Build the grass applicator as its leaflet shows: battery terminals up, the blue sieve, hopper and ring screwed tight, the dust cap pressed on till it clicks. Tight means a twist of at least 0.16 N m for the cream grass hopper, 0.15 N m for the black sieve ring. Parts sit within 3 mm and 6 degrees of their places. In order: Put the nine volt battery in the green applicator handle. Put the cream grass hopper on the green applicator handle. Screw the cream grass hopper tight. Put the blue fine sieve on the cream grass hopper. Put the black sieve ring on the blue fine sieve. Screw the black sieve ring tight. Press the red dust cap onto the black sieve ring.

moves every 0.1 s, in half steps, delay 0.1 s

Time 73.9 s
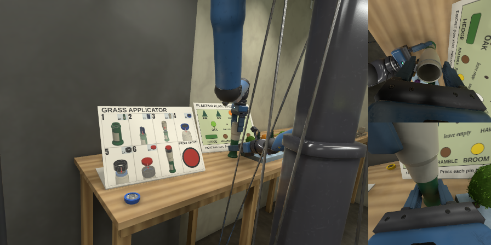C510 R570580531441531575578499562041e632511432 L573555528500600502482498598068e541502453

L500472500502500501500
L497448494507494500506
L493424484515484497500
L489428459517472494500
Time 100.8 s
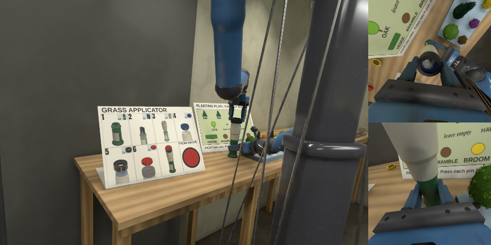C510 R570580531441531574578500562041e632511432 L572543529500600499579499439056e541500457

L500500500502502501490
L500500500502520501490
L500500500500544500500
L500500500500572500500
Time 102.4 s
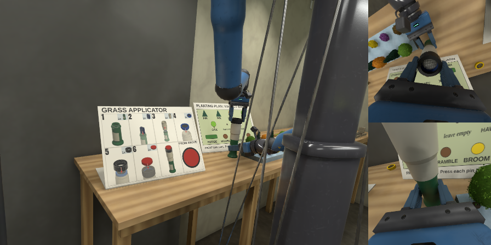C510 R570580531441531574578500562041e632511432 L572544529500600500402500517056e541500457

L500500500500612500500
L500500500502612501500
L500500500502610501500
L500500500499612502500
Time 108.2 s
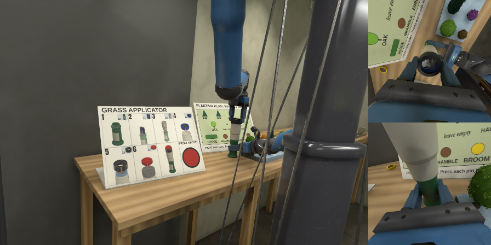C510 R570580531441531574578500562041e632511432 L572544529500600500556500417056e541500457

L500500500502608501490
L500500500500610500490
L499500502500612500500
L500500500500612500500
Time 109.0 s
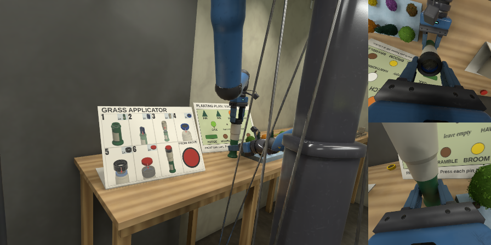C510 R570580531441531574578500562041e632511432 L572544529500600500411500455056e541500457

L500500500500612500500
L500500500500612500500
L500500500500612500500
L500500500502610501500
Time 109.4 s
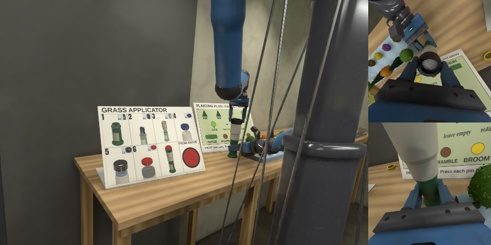C510 R570580531441531574578500562041e632511432 L572544529500600500408500538056e541500457

L500500500502610501500
L500500500500612500500
L499500502500612500500
L500500500502612501500
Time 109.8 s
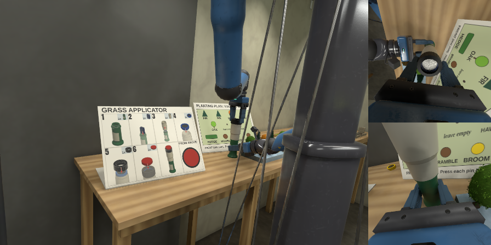C510 R570580531441531574578500562041e632511432 L572545529500600500478500598056e541500457

L500500500502612501500
L500500500500612500500
L500500500500610500500
L500500500502610501500
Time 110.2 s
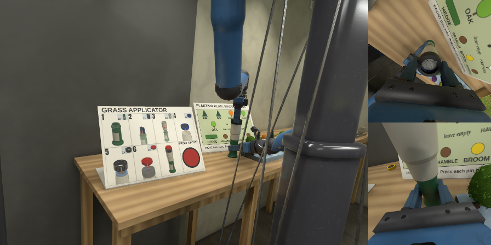C510 R570580531441531575578500562041e632511432 L572545529500600500550500587056e541500457

L500500500502612501500
L500500500500612500500
L500500500500612500500
L500500500500608500515
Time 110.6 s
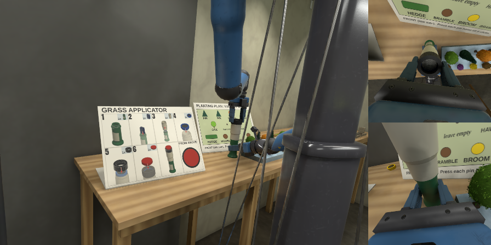C510 R570580531441531575578500562041e632511432 L572545529500600500598500519056e541500457

L498500499500572500511
L498500499500528500500
hold
hold
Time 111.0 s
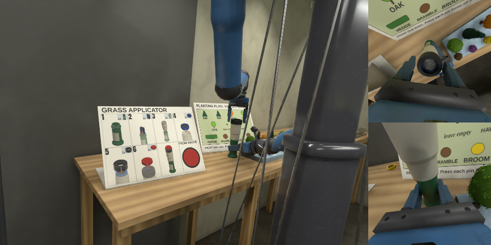C510 R570580531441531575578500562041e632511432 L571545529500600500599500486067e541500457

L500498500500480500500
L500498500500456500500
L500500500500428500500
L500500500500402500500
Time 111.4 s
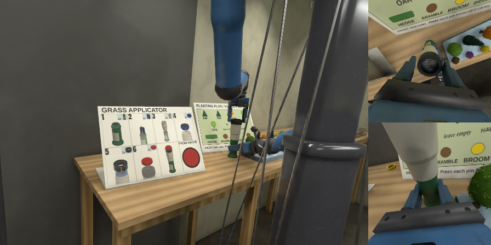C510 R570580531441531574578500562041e632511432 L571545529500600500598500518067e541500457

L500500500500390500500
L500500500500388500500
L500500500500388500500
L500498500500388500500
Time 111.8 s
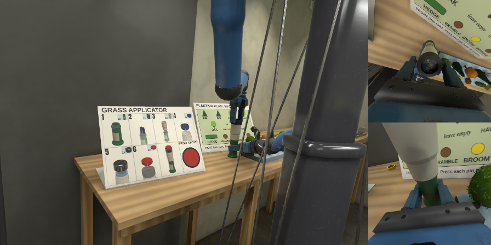C510 R570580531441531575578500562041e632511432 L571545529500600500551500586067e541500456

L501498498500390500500
L501500498500390500500
L500500500500388500500
L500500500498388499500
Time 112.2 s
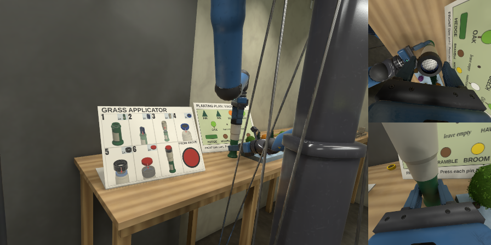C510 R570580531441531575578500562041e632511432 L572545529500600501459500591067e541500456

L500500500498388499500
L500500500500388500500
L500498500500388500500
L500498500500388500500
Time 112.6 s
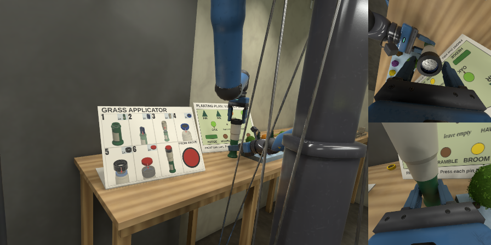C510 R570580531441531575578500562041e632511432 L572545529500600500408500539067e541500456

L500500500500388500500
L500500500500390500500
L500500500500390500500
L500500500500388500500
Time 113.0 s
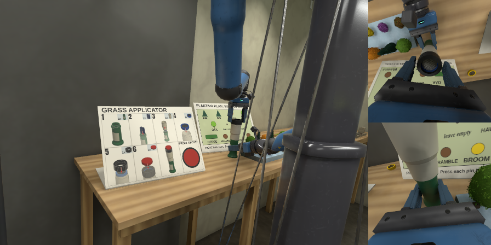C510 R570580531441531575578500562041e632511432 L571545529500600500410500457067e541500456

L500500500500388500500
L500498500501388498500
L500498500501388498500
L500500500500392500460
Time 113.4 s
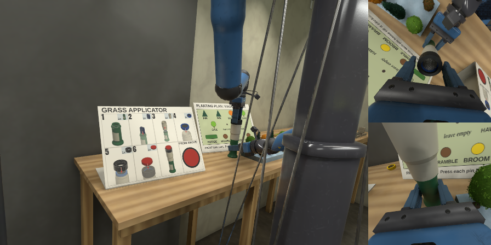C510 R570580531441531575578500562041e632511432 L571545529500600500474500404067e541500456

L500500500500426500460
L501500498500472500460
hold
L500500500500500500500
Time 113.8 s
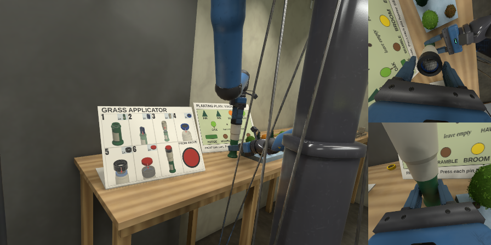C510 R570580531441531575578500562041e632511432 L572545529500600500506500400057e541500456

L500500500500500500490
L500500500500500500490
L500500500500506500490
L500500500500514500500
L500500500500518500500
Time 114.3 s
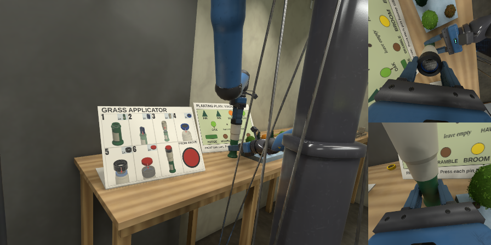C510 R570580531441531575578500562041e632511432 L572545529500600500503500400056e541500457

L500500500500518500500
L500500500500518500500
L500500500500520500500
L500500500500550500500
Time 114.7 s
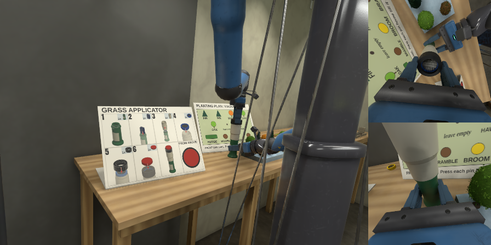C510 R570580531441531575578500562041e632511432 L572545529500600500489500401056e541500456

L500500500500586500500
L500500500500604500500
L500500500500610500500
L500500500500610500500
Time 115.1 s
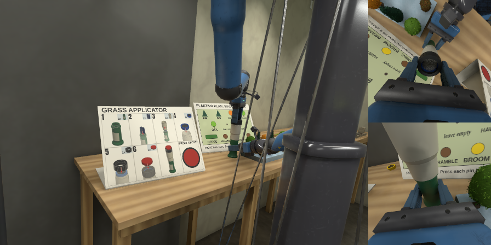C510 R570580531441531575578500562041e632511432 L572545529500600500431500428056e541500456

L500500500499610502500
L500500500499610502500
L498500499499610502500
L498500499500610500500
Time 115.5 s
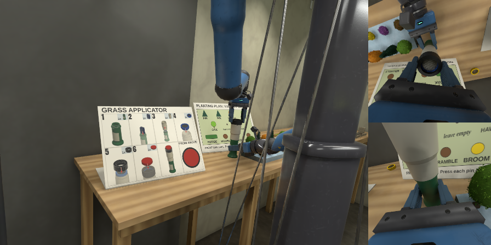C510 R570580531441531575578500562041e632511432 L572545529500600500400500503056e541500456

L498500499499608502500
L500500500501608503500
L500500500501608503500
L500500500501586503500
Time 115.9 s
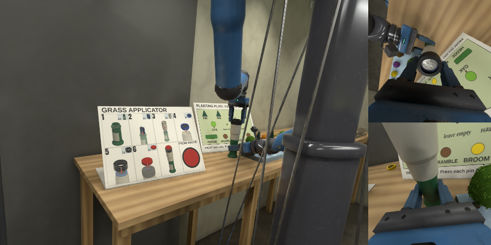C510 R570580531441531575578500562041e632511433 L572545529501600500435500576056e541500456

L497500501502556501500
L497500501502540501500
L500500500502536501500
L500500500501536503500
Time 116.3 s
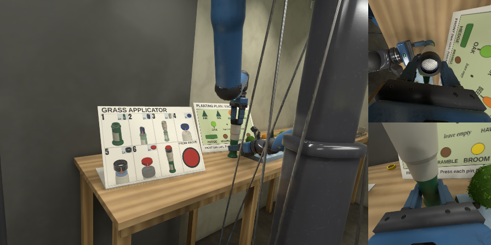C510 R570580531441531575578500562041e632511433 L572545529501600500473500596056e541500456

L499500502501538503500
L499500502502560501500
L500500500502586501500
L500500500502568501500
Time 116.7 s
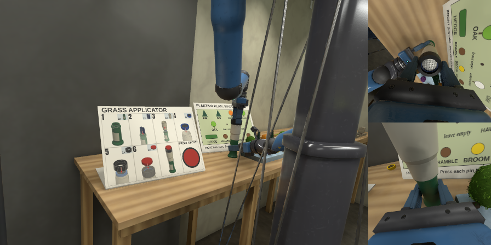C510 R570580531441531574578500562041e632511432 L572545529500600500514500599056e541500457

L499500502500528500500
hold
L500500500
L500500500502500501500
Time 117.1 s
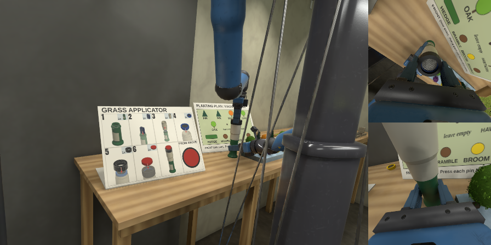C510 R570580531441531574578500562041e632511432 L572545529500600499535501594056e541500457

L500500500502510501500
L500500500501522498500
L500500500501528498500
L500500500500530500500
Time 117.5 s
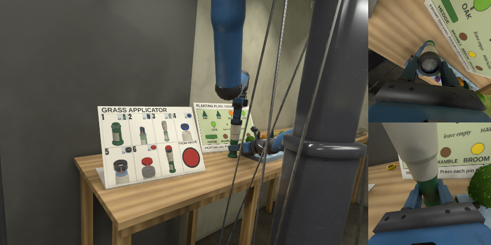C510 R570580531441531575578500562041e632511432 L572545529500600500548500588056e541500457

L500500500500530500500
L500500500500530500500
L500500500501530498500
L500500500501530498500
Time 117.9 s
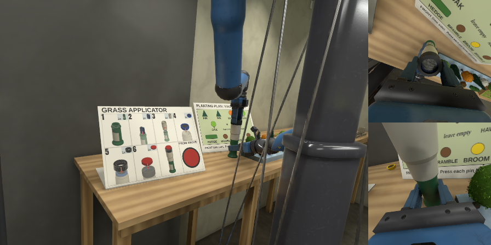C510 R570580531441531575578500562041e632511432 L572545529500600500565500576056e541500457

L500500500500530500500
L500500500500530500500
L500500500500530500500
L500500500501530498500
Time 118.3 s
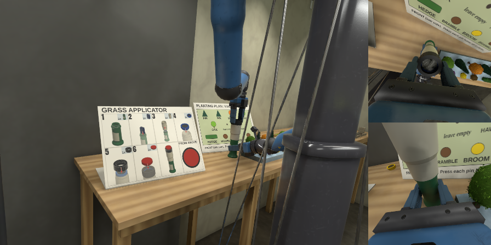C510 R570580531441531575578500562041e632511432 L572545529500600500582500557056e541500457

L500500500501530498500
L500500500500530500500
L500500500500530500500
L500500500500530500500
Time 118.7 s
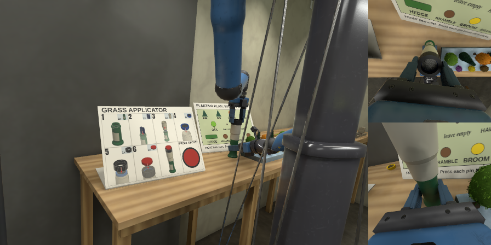C510 R570580531441531575579500562041e633511432 L572545529500600500592500540056e541500457

L500500500500532500500
L501500498498532499500
L499500497498532499500
R500500500500500500500 L500500500500496500500
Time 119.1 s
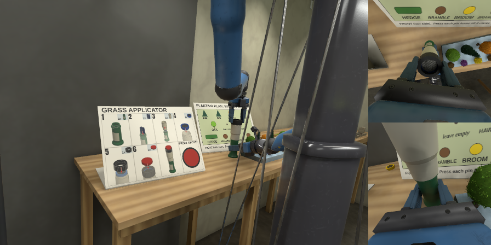C510 R571580531442531576579499561041e633511432 L572545529501600500598499520056e541500457

L500500500
hold
hold
hold
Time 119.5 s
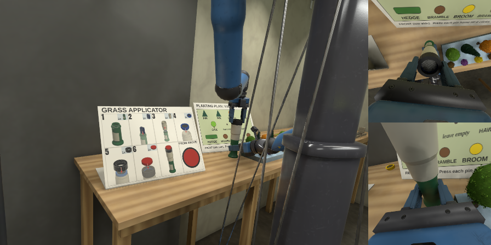C510 R571580531442531575579499561041e633511432 L572545529501600500597499523055e541500457

L498500499500506500500
L500500500500516500500
L497500501500520500500
L499500502500520500500
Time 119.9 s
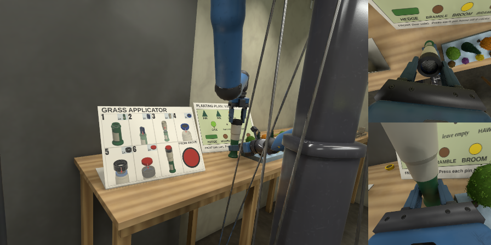C510 R571580532443531576580499560041e633511432 L572545529502600500599498516055e541500457

L498500499
L498500499501510503500
hold
hold
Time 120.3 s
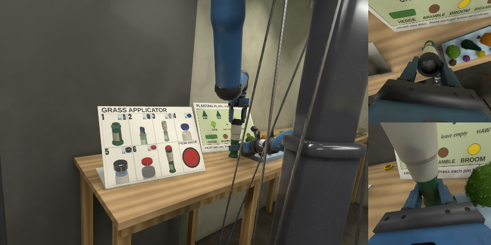C510 R571580532444531577580498560041e633511432 L572545529502600500599498511055e541500457

L497500498501506503516
hold
hold
hold
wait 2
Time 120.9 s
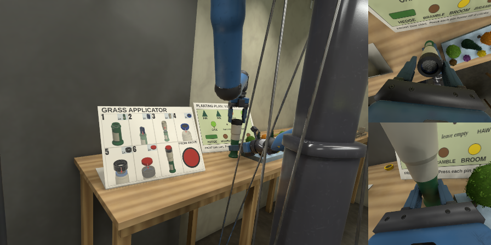C510 R571580532442531576579499561041e633511432 L572545529501600500600499510071e541500456

L499496502
L495482504500500500500
L485468510500498500503
L460460525500492500500
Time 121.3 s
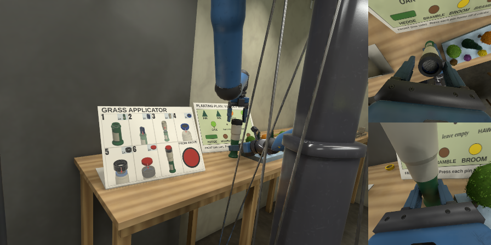C510 R571580532442531576579499561041e633511432 L571543530501600500600499509071e541500458

L433462540501482498500
L408474544503464499500
L393488542504446498500
L387500532506424494500
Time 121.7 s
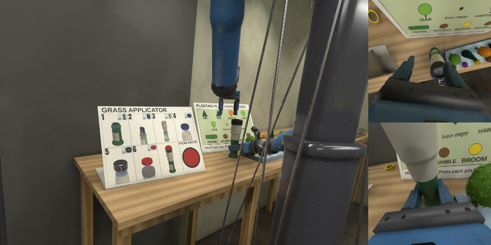C510 R571580532442531576579499561041e633511432 L552536540502600503593497536074e534498463

L384508521507408495500
L382514504507402492500
L382518492506400490500
L386524481502400489500
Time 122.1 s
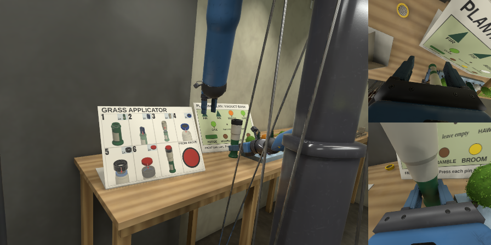C510 R571580532442531576579499561041e633511432 L529538542504600509553490584074e524501459

L389524473502400489500
L391526465500400488500
L391530461498400487500
L392530459497398489500
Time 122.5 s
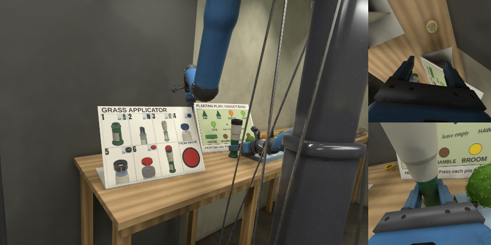C510 R571580532442531576579499561041e633511432 L504544536505599513479489597074e516504451

L393532457497400489500
L394534455494400490500
L394534455493400492500
L394536455493400492500
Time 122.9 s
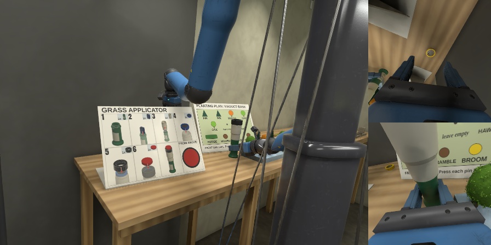C510 R571580532442531576579499561041e633511432 L480551526504599513416496554074e510505446

L394538455492400493500
L393540457493402496500
L395542458492406498500
L397548459494420499500
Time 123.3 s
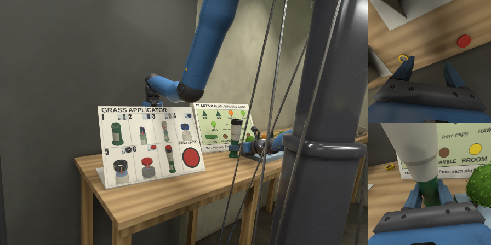C510 R571580532442531576579499561041e633511432 L457560517500600509402502481074e502503447

L402552462496438500500
L411556467497458501500
L424558475499476502500
L453552485
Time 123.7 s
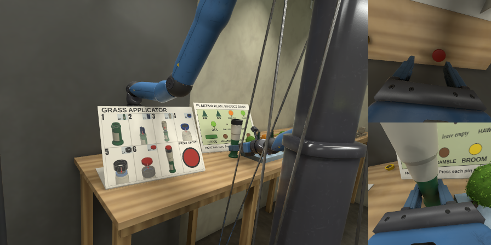C510 R571580532442531576579499561041e633511432 L436573509498600505418502442074e491498450

L478538494
L491520499
hold
hold
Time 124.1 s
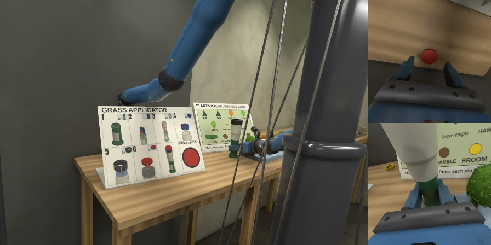C510 R571580531442531576579499561041e633511432 L431580507498600505419501441074e487495452

hold
hold
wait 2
L503512499499498502500
L505524499497496501500
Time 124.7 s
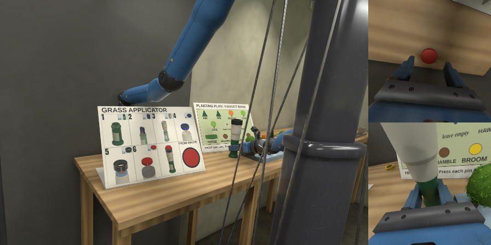C510 R571580531442531576579499561041e633511432 L431580507497600505419501441074e487495452

L504536500
L503542502498498499500
L502536501
L500524500499498502500
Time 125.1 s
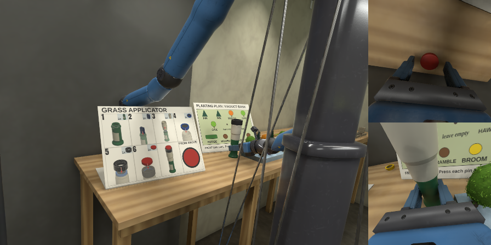C510 R571580531442531576579499561041e633511432 L432588507498600503421500439074e483491457

L500512500
hold
hold
L500498500500500500460
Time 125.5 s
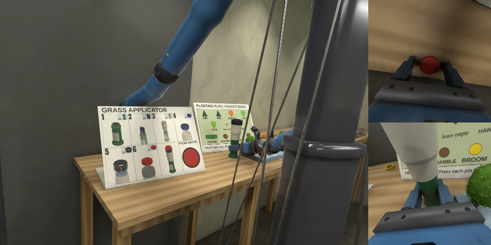C510 R571580531442531576579499561041e633511432 L432591507497600503421499439074e482489458

L500500500501500498460
L501500498501500498460
L498500499500500500500
L498500499500500500460
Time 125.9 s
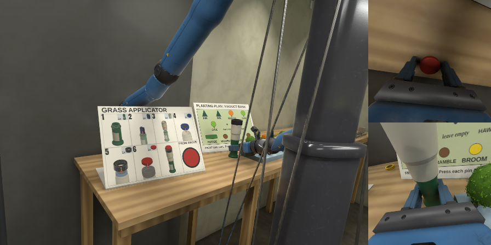C510 R571580531442531576579499561041e633511432 L432591507497600503421500439049e482489458

L500498500500500500460
L500498500500500500490
L500500500500500500490
L500500500500500500490
hold
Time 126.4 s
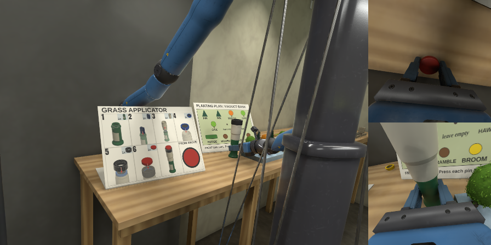C510 R571580531442531576579499561041e633511432 L432591507497600503421500439048e482489458

hold
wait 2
L500482500
L503462502
L512440503500502500500
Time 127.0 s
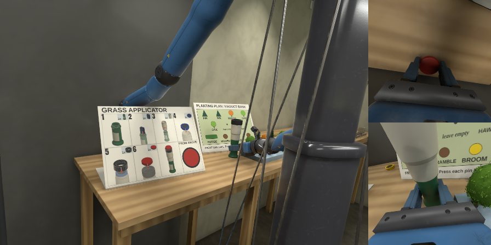C510 R571580531442531576579499561041e633511432 L433585508497600503421500439048e485493455

L522422506
L539410513503504499500
L555406520508508498500
L573412526511514497500
